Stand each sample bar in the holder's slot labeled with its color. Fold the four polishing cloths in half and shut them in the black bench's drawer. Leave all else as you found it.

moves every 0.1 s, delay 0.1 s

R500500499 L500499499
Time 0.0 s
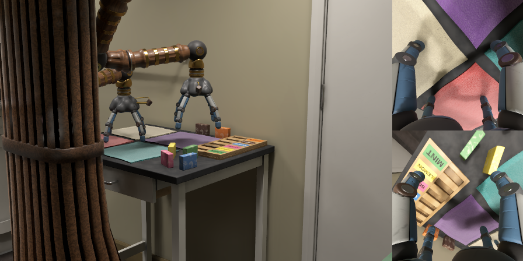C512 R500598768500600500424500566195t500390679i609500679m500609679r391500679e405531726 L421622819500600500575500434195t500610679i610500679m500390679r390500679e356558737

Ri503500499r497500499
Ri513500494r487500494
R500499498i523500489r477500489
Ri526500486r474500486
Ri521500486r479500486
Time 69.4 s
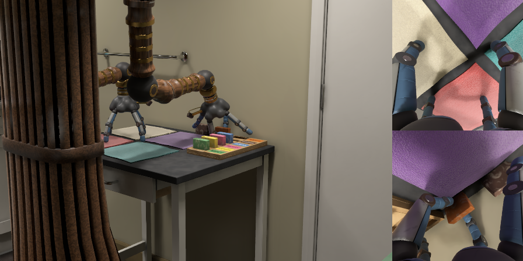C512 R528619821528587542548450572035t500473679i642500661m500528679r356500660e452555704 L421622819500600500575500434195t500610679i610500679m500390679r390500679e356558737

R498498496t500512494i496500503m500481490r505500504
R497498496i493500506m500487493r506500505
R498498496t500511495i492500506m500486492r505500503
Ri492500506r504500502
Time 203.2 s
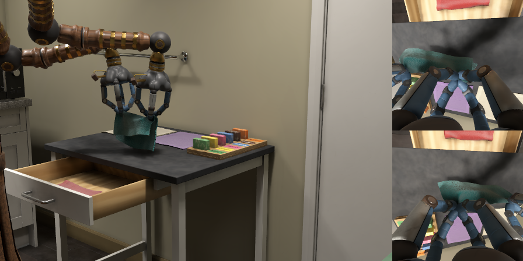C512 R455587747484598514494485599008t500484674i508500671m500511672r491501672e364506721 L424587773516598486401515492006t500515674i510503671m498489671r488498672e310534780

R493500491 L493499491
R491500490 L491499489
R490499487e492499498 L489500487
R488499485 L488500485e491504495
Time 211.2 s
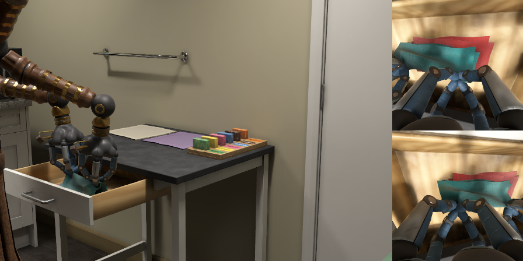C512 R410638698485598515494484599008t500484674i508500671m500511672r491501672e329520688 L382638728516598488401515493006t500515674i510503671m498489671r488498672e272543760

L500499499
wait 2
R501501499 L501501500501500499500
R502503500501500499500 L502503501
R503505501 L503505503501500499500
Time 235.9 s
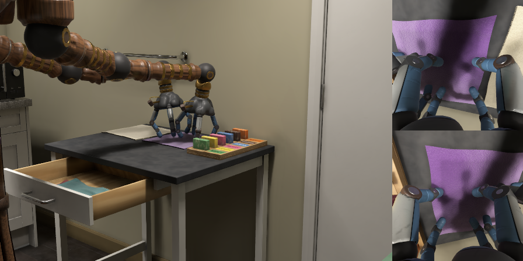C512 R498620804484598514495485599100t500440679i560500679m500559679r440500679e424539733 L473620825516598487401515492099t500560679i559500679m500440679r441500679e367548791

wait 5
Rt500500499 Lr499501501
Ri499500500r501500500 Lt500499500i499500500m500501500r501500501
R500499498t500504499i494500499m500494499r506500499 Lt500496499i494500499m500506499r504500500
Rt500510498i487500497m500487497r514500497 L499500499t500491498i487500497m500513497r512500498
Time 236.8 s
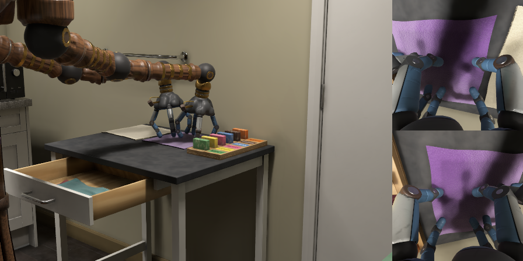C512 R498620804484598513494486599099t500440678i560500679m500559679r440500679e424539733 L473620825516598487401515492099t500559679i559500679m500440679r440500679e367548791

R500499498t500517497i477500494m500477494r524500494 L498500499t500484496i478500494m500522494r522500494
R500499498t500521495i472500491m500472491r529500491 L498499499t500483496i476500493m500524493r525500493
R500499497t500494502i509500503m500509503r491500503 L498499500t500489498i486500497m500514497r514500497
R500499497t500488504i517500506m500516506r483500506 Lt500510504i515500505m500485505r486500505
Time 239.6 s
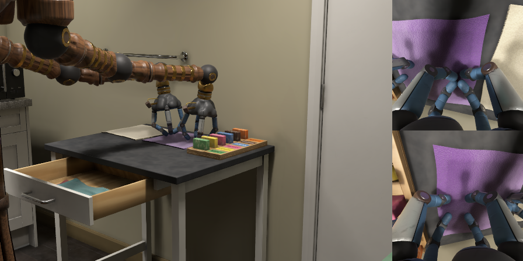C512 R500621802484598513494485599054t500464678i538500679m500538679r465500678e426540732 L471622827516598486401515492022t500524673i518500670m500482670r482500670e365549792

Rt500511496i483500493m500483493r515499494 L498501499t500508503
R499500498t500506498i492500497m500492497r508499497 Lt500508503r494500502
R499500499t500491503i512500505m500512505r488500505 Lt500509503r493500503
R499499499t500489504 L499499499t500510504r492500503
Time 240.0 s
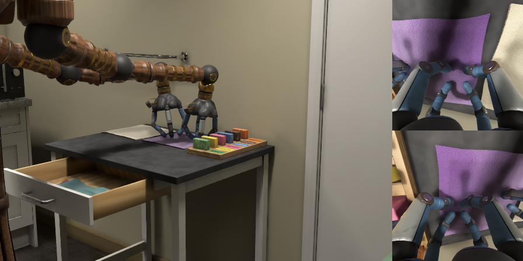C512 R501622801484598513494485599027t500475675i521500672m500521672r478500673e426540732 L471622827516598487401515492047t500531677i536500679m500465678r469500677e365549792

Lt500511504r491499503
Rt500494502r494500502 Lr491499503
Rt500495502r495500502 Lt500508502
Rt500495502r494500502
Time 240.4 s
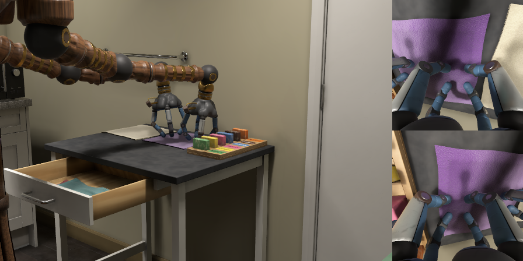C512 R501621801484598513494485599050t500465678i535500679m500535678r467500678e426540732 L471621827516598486401515492052t500536679i536500679m500464678r464500679e365549792

Rr494500502 Lt500507502
R500498498t500495502r494500502 L498499499
R499494498t500494502i501500500m500501500r494500502 L497495499t500507503i501500500m500498501r493500502
R499491498t500489501i507500500m500507500r488500501 L498492499t500513502i507500500m500493501r487500501
R499490498t500483500i512500500m500512500r486500500 L498490498t500517500i512500500m500488500r482500500
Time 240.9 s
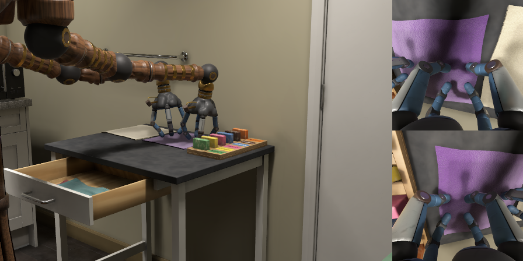C512 R501620801484598513494486599056t500461680i536500679m500536679r461500680e426540732 L471620828516598486401514492059t500542681i537500679m500463679r459500680e365549792

R498492497t500485499i516500500m500516500r486500499 L498491497t500515498i516500500m500484500r486500499
R496495496t500487499i518500500m500518500r486500499 L497495495t500511498i518500500m500482500r488500499
R494498495 L496498493t500504499
R492499493501500499500t500497500 L494499491
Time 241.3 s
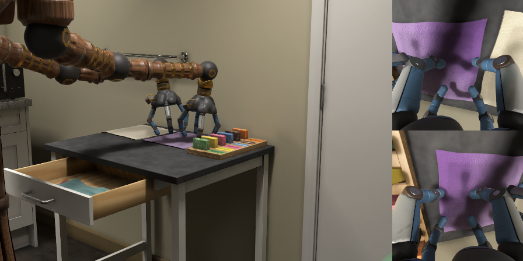C512 R500618800484598514494485599094t500442679i555500679m500555679r444500679e424539733 L470618826516598487401515492096t500560679i555500679m500445679r442500679e363549793

R490499492r498500500 L493499489501500499500
R488499491 L491499488
R488498491 L491498487
R488498490500500500500 L491499486
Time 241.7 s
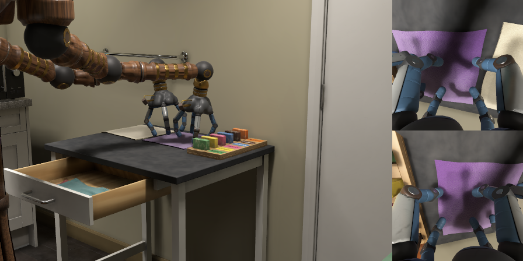C512 R496617797485598515494484599099t500440679i559500679m500559679r441500679e416542734 L467617822517598488402516492100t500560679i560500679m500440679r440500679e358554795

R488499490e487502501 L492499486500500499500
R489500490500500499500 L492499487
R488499490 L492499487
R488499490500500500500 L491499487501501500500
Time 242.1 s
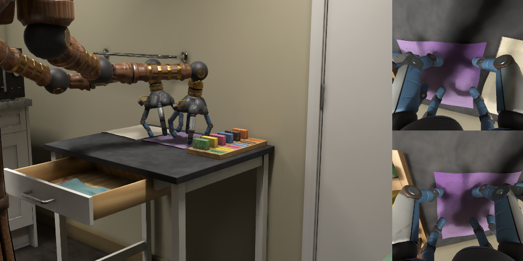C512 R491617793486598515494484598100t500440679i559500679m500559679r441500679e408543735 L464617817518598488402517492100t500560679i560500679m500440679r440500679e352559796

R488499490 L491499486e492505502
R488499490501500500500 L492498486
R488498490 L492498488500500500500
R488498490 L492499487
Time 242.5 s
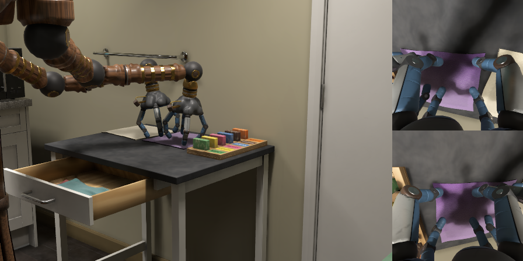C512 R485617790486598517494483598100t500440679i559500679m500559679r441500679e400546735 L460617812518598489402517492100t500560679i560500679m500440679r440500679e347562797

R489499491500500500500 L492499487500500500500
R491500491e491501499 L493499488
R492500493500500500500 L495499491
R495499495 L496499494500500500500
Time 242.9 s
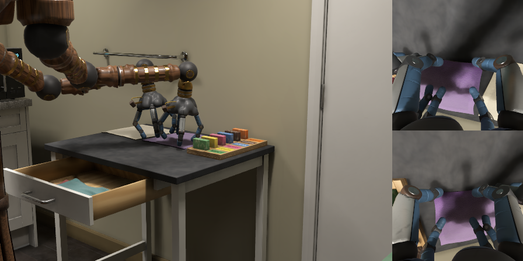C512 R481617786487598517494482598100t500440679i559500679m500559679r441500679e393547735 L457617807518598489402518492100t500560679i560500679m500440679r440500679e343566796

R497499496 L498499496
hold
L500499498
hold
hold
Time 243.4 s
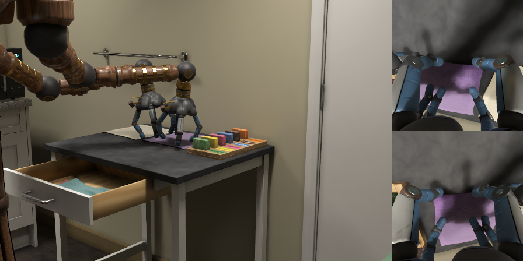C512 R480617785487598517494482598100t500440679i559500679m500559679r441500679e391548735 L456617806518598489402518492100t500560679i560500679m500440679r440500679e342567796

hold
hold
R501499499 L501499499
L502499499
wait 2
R500500498
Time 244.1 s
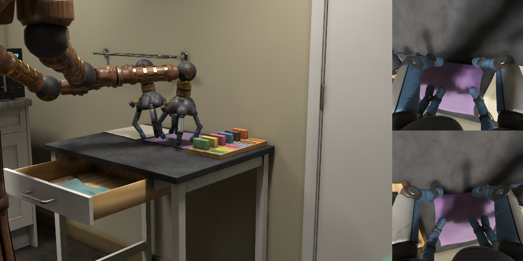C512 R480617785487598517494482598100t500440679i559500679m500559679r441500679e392548735 L457617806518598489402517492100t500560679i560500679m500440679r440500679e342567796

R500502498 L500501499
R500504499 L500504499
R501505500 L501505499
R501505499 L501505500
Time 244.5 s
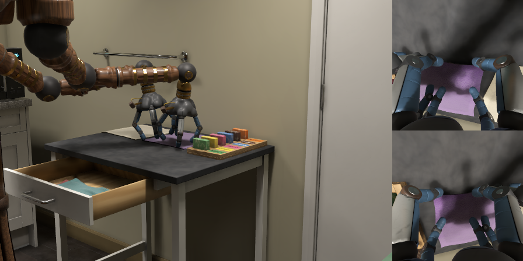C512 R480618785487598517494482598100t500440679i559500679m500559679r441500679e392548735 L457618806518598489402517492100t500560679i560500679m500440679r440500679e342567796

R500505499 L501505500
R500504499 L501504500
R500502499
L500500499
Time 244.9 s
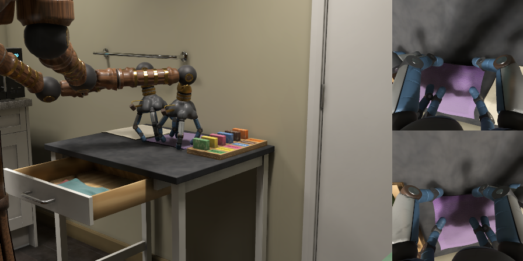C512 R480620786487598517494482598099t500440679i559500679m500559679r441500679e392549734 L457620807518598489402517492100t500560679i560500679m500440679r440500679e343568795

hold
Lr500500499
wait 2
L500501498
hold
R500501499 Lr500500501
hold
Rt500501500i499500500m500498500r501500500 Lt500498500i498500500m500502500r502500501
R501500499t500504499i495500499m500495499r505500499 L501500500t500496499i495500499m500506499r504500499
R502500499t500509498i488500498m500488498r512500498 L501501500t500492498i488500497m500512497r511500497
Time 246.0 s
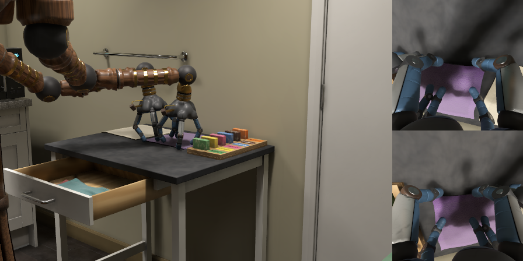C512 R480620786487598516494483598099t500441679i559500679m500559679r441500679e393550734 L457620807518598489402517493099t500559679i560500679m500441679r440500679e343567795

R503500499t500516496i479500495m500479495r522500495 L500501500t500485496i479500494m500521494r521500494
R502500499t500516496i478500494m500478494r522500494 L499500500t500479494i471500491m500529491r530500491
R502499499t500511498i486500497m500486497r514500497 L500499501t500482496i477500493m500523493
R502499498t500491504i513500505m500513505r487500505 L500499501t500509504i514500505m500485505r487500505
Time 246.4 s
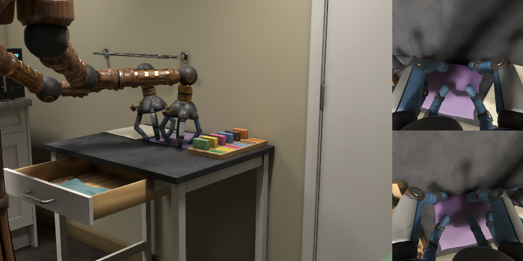C512 R481621786487598517494483598063t500456675i540500674m500539674r460500674e393550734 L457621807518598489402517492061t500543675i538500673m500462673r461500673e343568795

R502500498i517500506r483500506 L500500501t500516506i523500508m500477508
R502501499t500493503i512500504m500512504r488500504 Lt500510504i516500506m500483506r485500506
R502500499t500498501 L500500501t500504502i506500502m500494502r494500502
R503501499t500500501i499500500m500499500r500500501 L500501501t500501501i500500501m500500501r499500501
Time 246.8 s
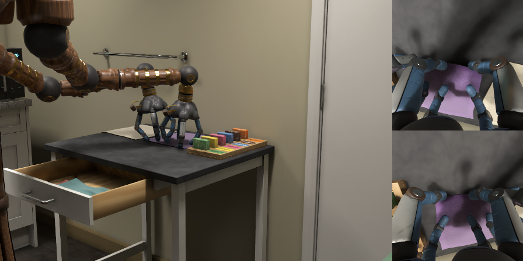C512 R482621786487598517494482598080t500451678i550500679m500550679r451500678e394550734 L457621808518598489402518493077t500548678i549500678m500451678r452500678e343567795

Rt500504499i493500498m500493498r507500498 L500502502t500497500i494500499m500506499r505500500
R503502499t500510497i484500496m500484496r514500496 L500502502t500492498i486500496m500514496r513500497
R503502500t500517494i476500491m500476491r524500491 L500502502t500485495i477500492m500523492r522501492
R502500500t500519494i474500490m500474490r526500490 L500501501t500483494i477500491m500524491r524501491
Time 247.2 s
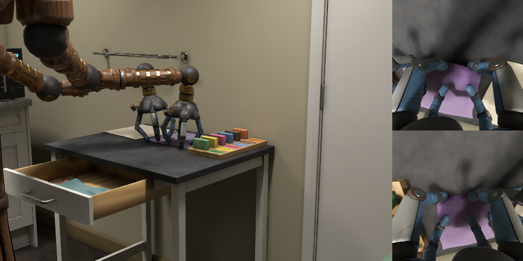C512 R483621786487598516494483598068t500455677i543500677m500543677r457500677e396550734 L457621809518598489402517492068t500544678i543500677m500456677r457499678e343567795

R501499499t500512496i484500494m500484494r516500494 L499499500t500489497i487500496m500514496r514500496
R501499498t500487506i518500508m500518508r481500508 L499499500501500499500t500498501i499500502m500501502r501500502
R500499498t500482507i524500510m500524510r475500510 L499499498500500500500t500503504i505500505m500494505r494500505
Rr479500508 L500499498t500501502i503500503m500496503r496500503
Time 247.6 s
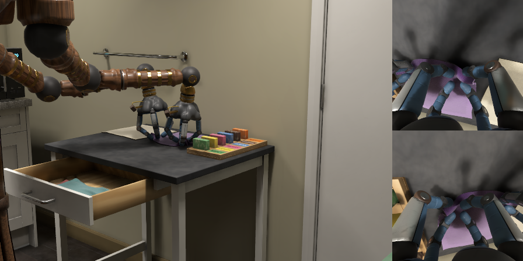C512 R484622786487598517494482598037t500468674i525500672m500525672r475500671e396550734 L457622810519598490402518493033t500529673i524500671m500476671r477500672e343567795

Lt500498501i500500501m500500501r500500501
Rt500495502 Lt500497500i498500500m500503500r503500500
Rt500494502r495499501 Lt500497500i497500500
R500501498
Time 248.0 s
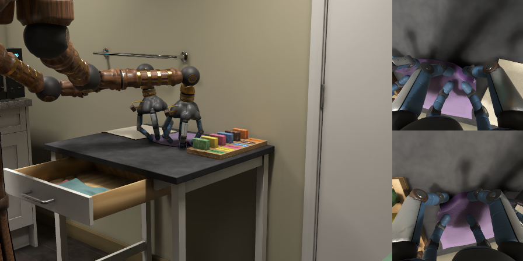C512 R484621786487598517494482598067t500458678i544500679m500544679r458500678e396550734 L457622810518598489402517492035t500529676i526500674m500474675r474500675e343567795

Rt500494502r495500501 Li500500501m500500501r500500501
R500501498t500494502r495500501 Lt500501501i502500502m500498502r498500502
Rt500493502 Lt500502501i504500502m500497502r496500502
Lt500502502i504500502m500497502
Rr496500501 Lr497500501
Lt500501501m500498501r498500501
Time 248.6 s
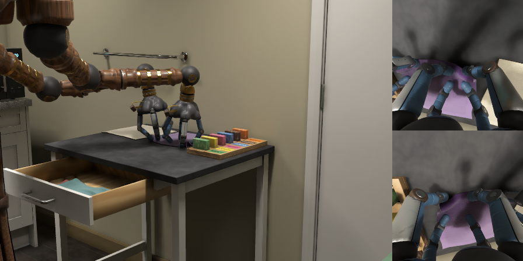C512 R484621786487598517494482598069t500456679i545500679m500544679r455500679e396550734 L457622810518598489402517492038t500530677i529500677m500472677r472500676e343567795

Li501500501
R502502497t500502500i497500500m500497500r503500500 L500499502i501500501m500498501
R505502497t500505499i492500498m500492498r507500498 L500500507501500500500t500502501i502500501m500497501r497500502
R506502497t500511497i484500495m500484495r516500495 L500501508t500503501i502500501m500497501r496500502
R505501498t500518493i475500489m500475489r525499490 L500502505i502500501
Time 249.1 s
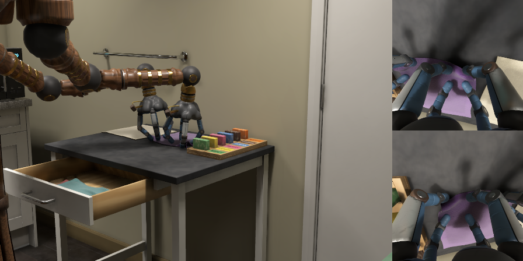C512 R485621786487598516494483598060t500460678i539500678m500539678r459501677e397550734 L457622812518598490402517493041t500530678i531500678m500469678r471500678e343567796

R503501499t500520491i473500487m500473487r527499487 Lt500501501i500500501m500500501r498500501
R502500500t500515494i480500491m500480491r520500491 L499502501t500501501r497500501
R502500500i490500497m500490497r511500497 L499501501t500499500i496500498m500504498r501500500
R503500500t500506499i495500500m500495500 L500501502t500494497i487500494m500512494r510500496
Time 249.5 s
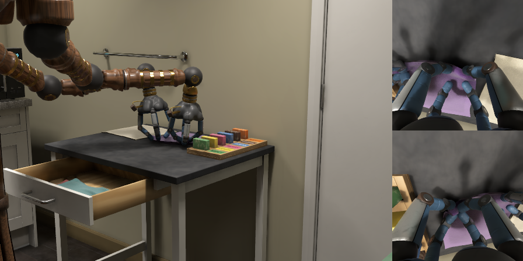C512 R486622786487598517494482598013t500480670i513500666m500512666r486501666e399550734 L457622813518598490402517493041t500530678i531500679m500469679r471500678e344566796

R503500499t500507498i494501498m501494498r506499498 L500502501t500488494i480500490m500520490r518500491
R503500499t500508497i492501497m500492497r507499497 Lt500485492i478500488m500522488r521500488
R503500499t500509496i491500496m501491496r508499496 L499500499t500487493i481500489m500519489r519501489
R503500498t500509496m501491496r509499496 L499499500t500491496i489500494m500511495r512501494
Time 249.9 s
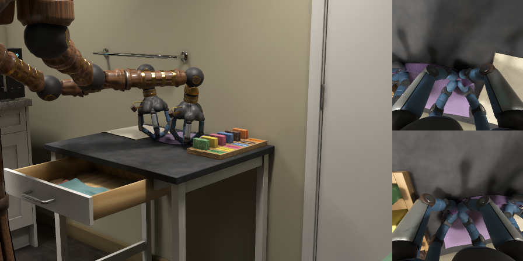C512 R488623787487598517494482598011t500481672i512499669m499512668r487501668e400550734 L457623814518598490402517493010t500518672i512501669m499488669r487498670e344566796

R502500498t500510495i490501495m501490495r510499495 Lt500495499i495498498m501505499r507502497
Rt500510496i491501496m501491496r509499496 Lt500500501i502498502m501498502r500502501
Rt500508496i493501497m501493497r507499497 Lt500505503i508498505m501491505r494502504
Rt500507497i496501498m501496499r505499498 L500500499t500505503i509499506m501490506r493502505
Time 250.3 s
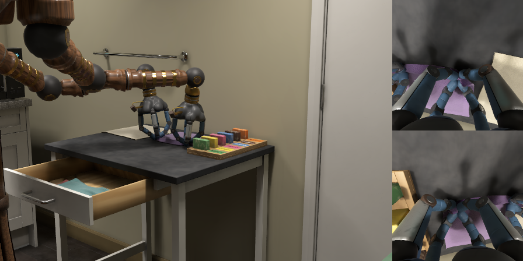C512 R488623786487598517494482598010t500481674i511499670m499511669r488501670e401550734 L457623814518598490402517493012t500519674i513501671m500487671r486498672e344566796

Rt500504499i500501501m501500501r501499501 L500500499t500504502i508500505m500491505r493502504
Rt500501500i503501503m501503503r497499503 Lt500503502i505500503
Rt500501500i504501503m501504503r496499503 Lt500502501i502500501
Rt500500501i505500503m500505503r495499503
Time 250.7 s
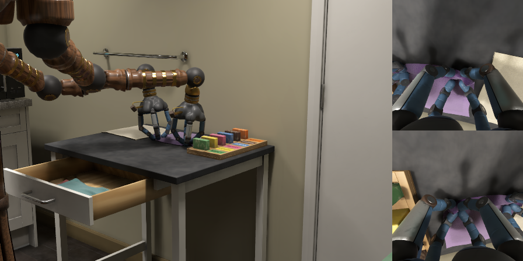C512 R488623786487598517494482598014t500480675i514500673m500514672r486501672e401550734 L457623814518598490402517493025t500522676i522500677m500478676r480499676e344566796

Rt500499501i506500503m500505503r494499503 Lt500502501
Rt500498501i506500503m500505503r495499503 Li502500501m500499501r497501502
Rt500498501r496499502 Lt500503502
Rt500498502i503500502m500503502r496499502 Li502500501m500498501r496501502
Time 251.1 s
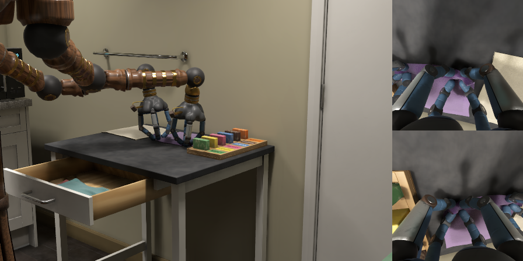C512 R488623786487598517494482598020t500479676i520500676m500519676r480500676e401550734 L457623814518598490402517493026t500523676i522500677m500477677r479499676e344566796

R500500499t500501500i498500500m500499500r501500500 Lt500500501i497500499m500503499r501501500
Rt500509495i485500492m500485492r513500493 Lt500490495i482500491m500518491r515501492
Rt500518489i472500482m500473483r526500484 Lt500480488i469500480m500532480r529501481
Rt500518489i474500482m500474483r526500483 Lt500476484i466500475m500534475r534501475
R500500498t500513492i485500490m500482489r518499488 L500500498t500480487i473498479m501528479r528501479
